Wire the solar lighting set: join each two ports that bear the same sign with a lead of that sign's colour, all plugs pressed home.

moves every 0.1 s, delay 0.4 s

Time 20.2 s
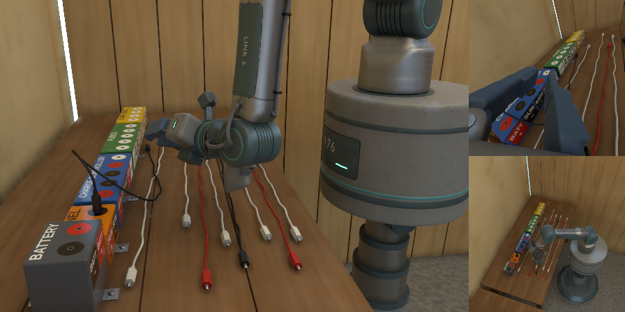C519 R461563452436521574566563541017e522460419

R495500538479528510500
R495500537479528510500
R495501537479528510500
R494502536479527510500
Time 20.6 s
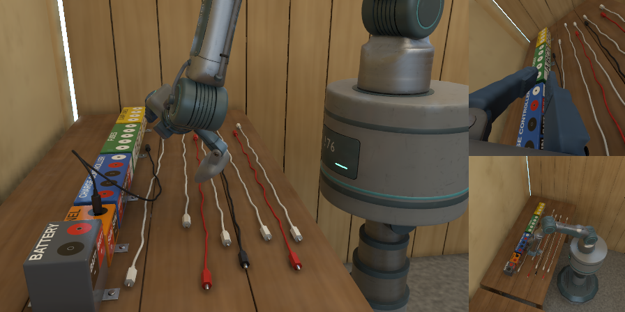C519 R460561468465538585564576492017e517452432

R493503535479527511500
R492503534479528511500
R492504534479528511500
R491505534480527511500
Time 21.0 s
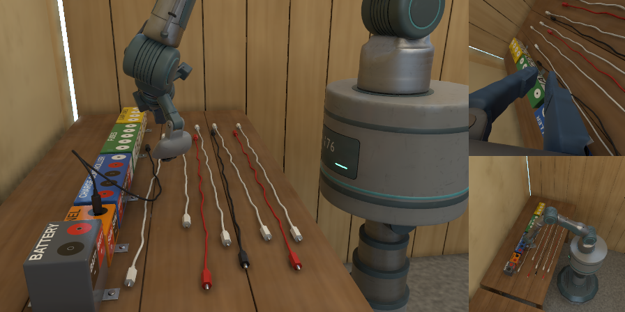C519 R458562483492561579541575447017e512445449

R491506533480527511500
R491506533480527511500
R490507532480528512500
R489508532480528512500
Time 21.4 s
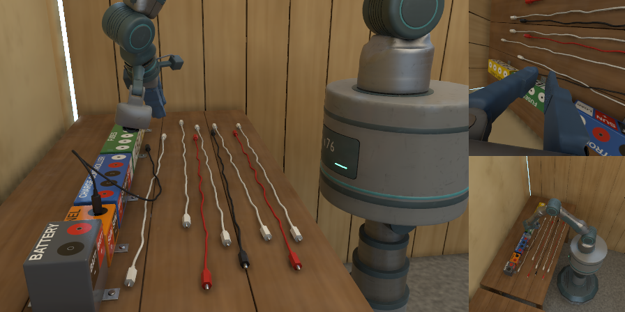C519 R454563497508581557503557418017e510440467

R489510532480528512500
R488511532481528512500
R488513531481528512500
R488516530481528513500
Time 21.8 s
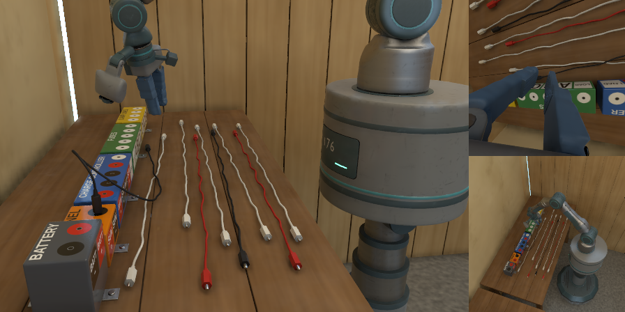C519 R450566510511595527461530413017e510438485

R489521529482529513500
R490524526483528512500
R492525519485524510500
R494523512489518507500
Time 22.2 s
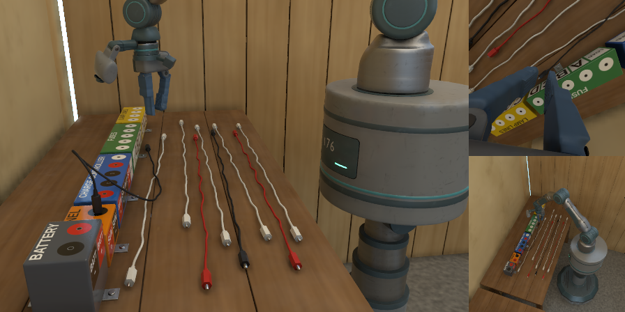C519 R444571523500600497427498432017e511441503

R498514504494510504500
R500505500498504502500
hold
hold
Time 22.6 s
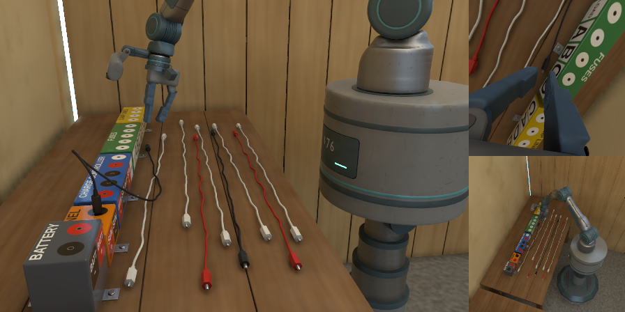C519 R440580533481596478410474466017e511448518

hold
hold
R501500498
R502500497
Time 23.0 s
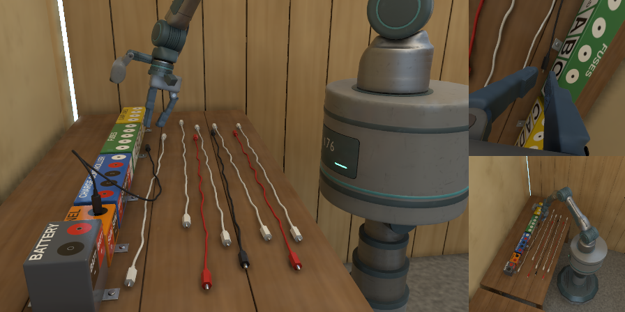C519 R439582534477594476408471473017e510451521

hold
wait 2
R499511485500501500500
R497522473500502500500
R497528471500502500500
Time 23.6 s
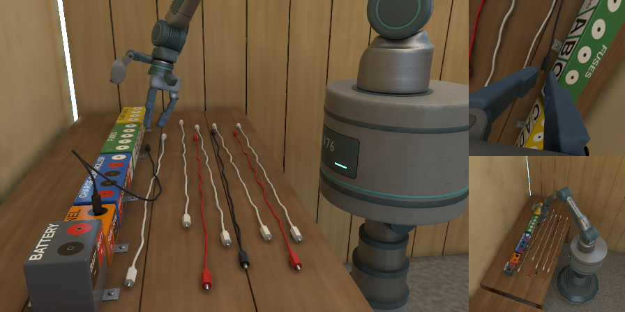C519 R439582533477594476408471473017e510450521

R498524481
R501520491
R502516497
R502513499
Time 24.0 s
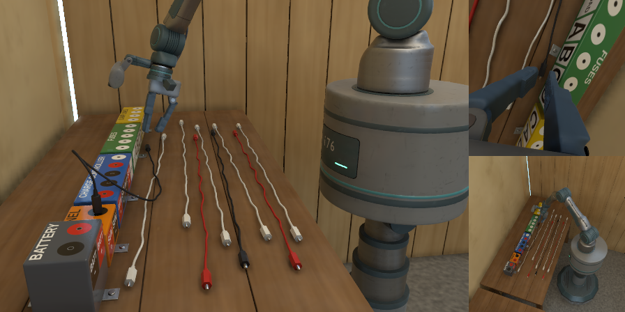C519 R439587528477594476408471474017e508452519

R502510500
R501506499
R501505499
hold
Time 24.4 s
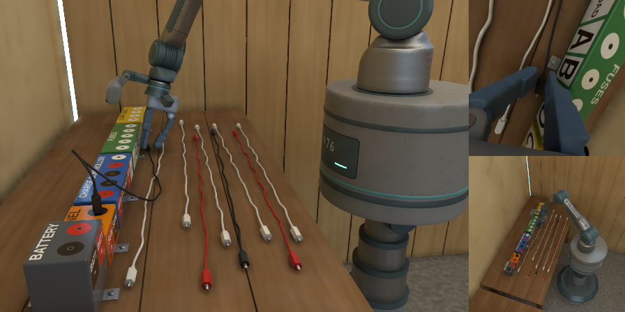C519 R438595523477594476408471475017e504457517

hold
R502506499500500500492
R502507500500500500492
R502508500500500500492
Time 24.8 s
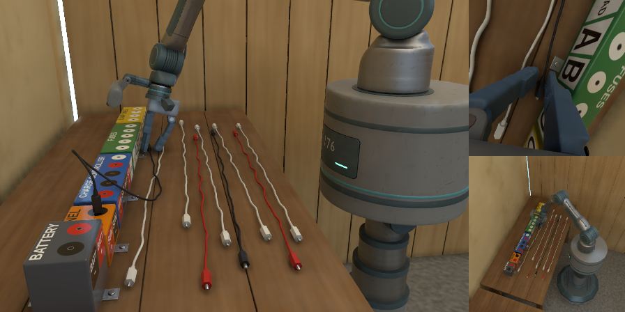C519 R438597523477594477408471475017e504459517

R502508500499500500493
R502508499499500500494
R502508499499501499494
R502508499500501499494
hold
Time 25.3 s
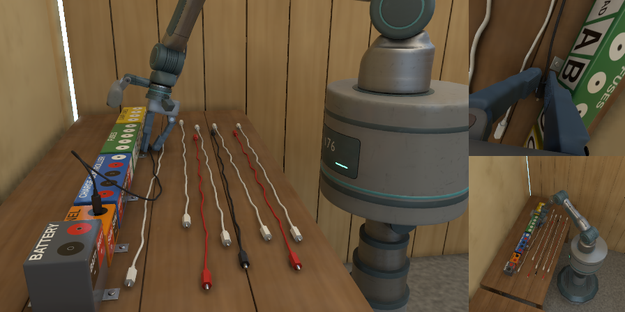C519 R438597523476594477408470474012e504459517

hold
R502499499
R501490498500499498500
R503479497501492495500
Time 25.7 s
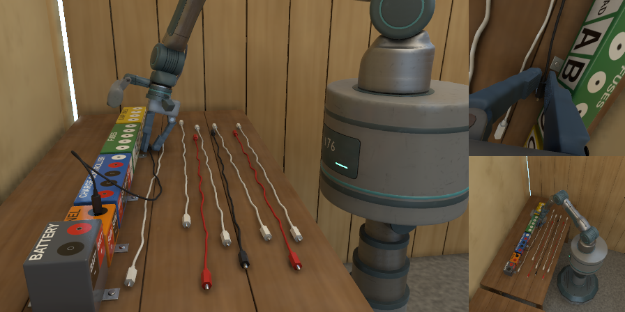C519 R438597523476594477408470475011e504459517

R506471494503485491500
R511468490506478485500
R514468485509474480500
R516470482511473477500
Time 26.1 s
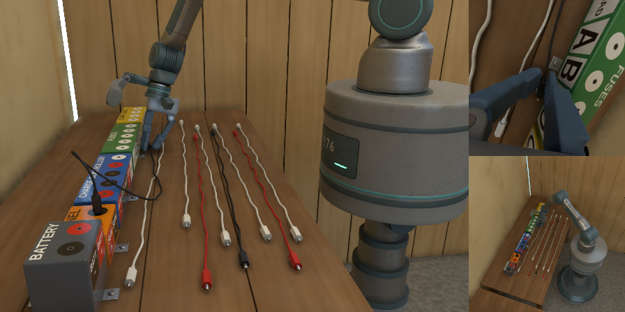C519 R438595523478595477408472474011e504458517

R517473480512473477500
R517475478512474476500
R516476476512474476500
R516478475513474476500
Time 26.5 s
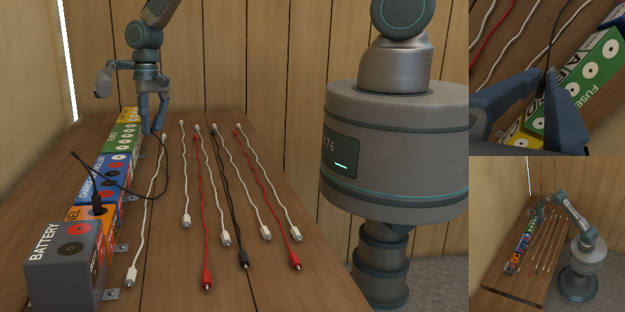C519 R442582519506598483417495444011e504453510

R515479473514474477500
R514481472514474477500
R512482472514475477500
R511483472515475477500
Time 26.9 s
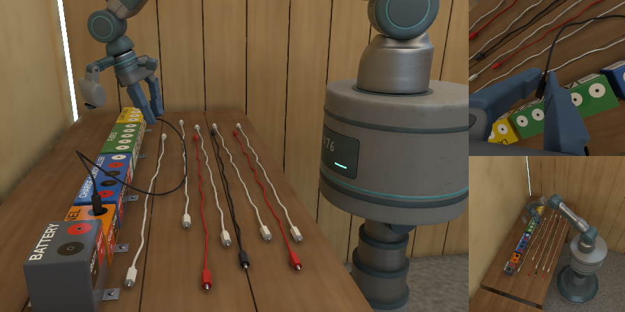C519 R448571510539592508447530421011e500455496

R510483471516475477500
R508484469516475478500
R506485469517475478500
R504485470518475479500
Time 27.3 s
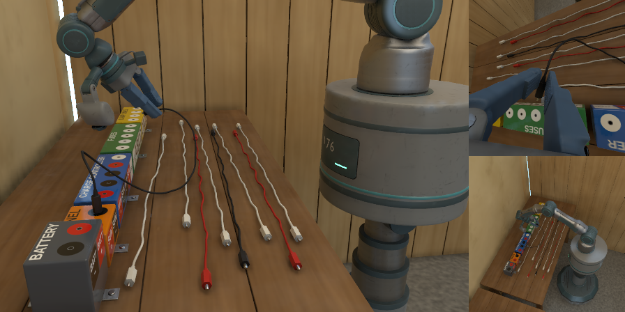C519 R453563500556571542491556418011e495462479

R503486470519475480500
R501487469519474483500
R499488468518472485500
R496489467516470486500
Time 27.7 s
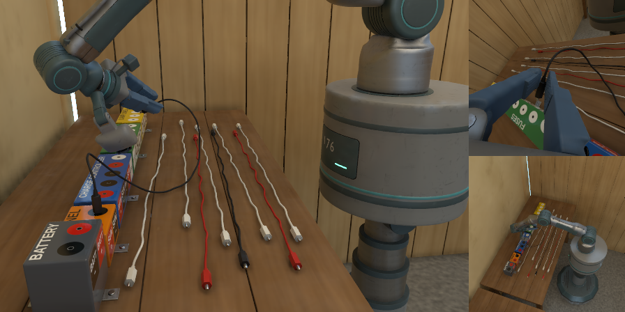C519 R455556488552540576537569438011e494472460

R494490467515469487500
R492491467514469488500
R490493466514469488500
R488494465513468488500
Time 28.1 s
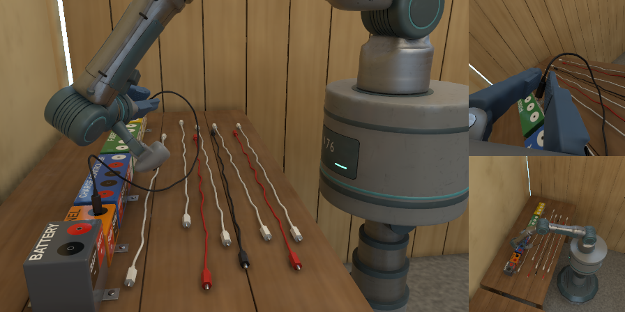C519 R454551475524508597570568477011e499478442

R487497465513468488500
R485500466513468489500
R483505467513468489500
R481512470513468488500
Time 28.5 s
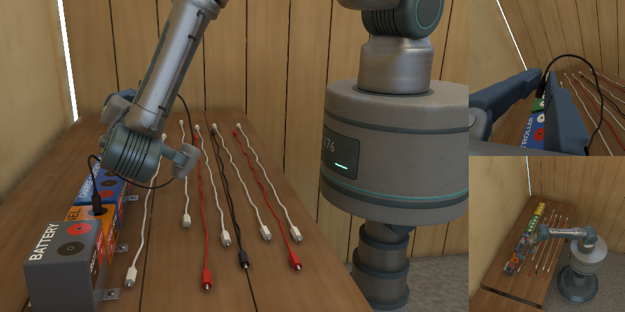C519 R451547460479487597580554524011e507477428

R480519474513468488500
R482528481513468488500
R486534488513469488500
R493535494512474490500
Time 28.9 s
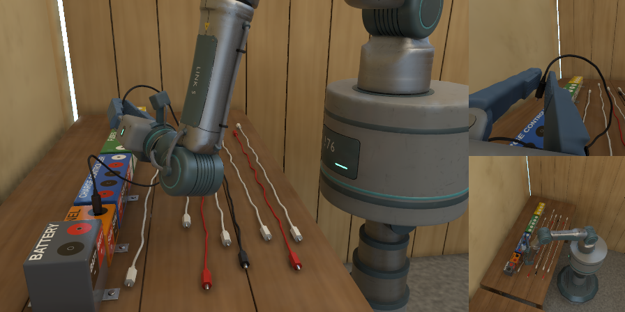C519 R444548446436478574566533567011e513475421

R497529497509480492500
R499518499505489496500
hold
R500501502500500500500
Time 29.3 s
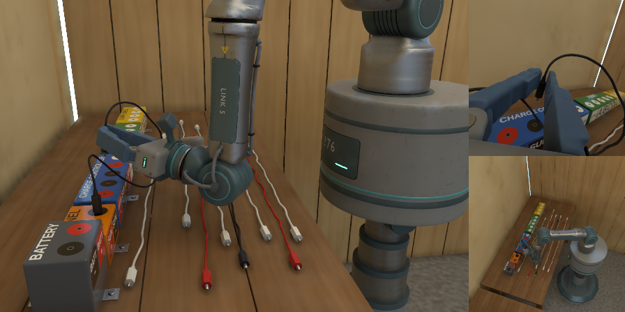C519 R438559438408481535534509594011e510478423

hold
hold
hold
R500500502
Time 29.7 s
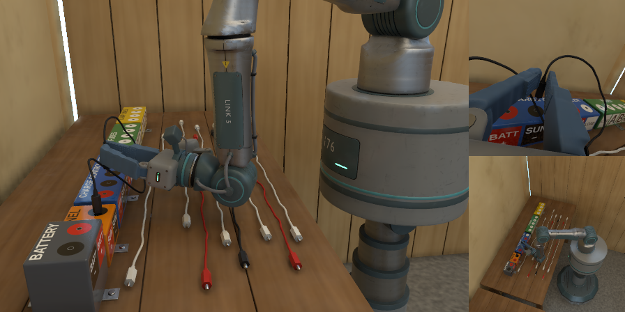C519 R437565437404484521521501598011e506483427

R499500503
hold
R500500502
hold
hold
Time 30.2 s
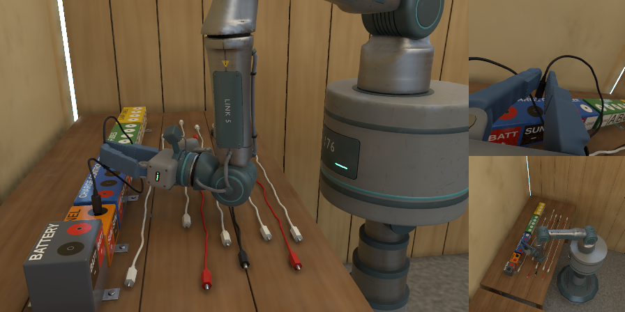C519 R437565437404484521521502598011e506482427

R501506501
R502511501
R502512500
R503510500
R509508502
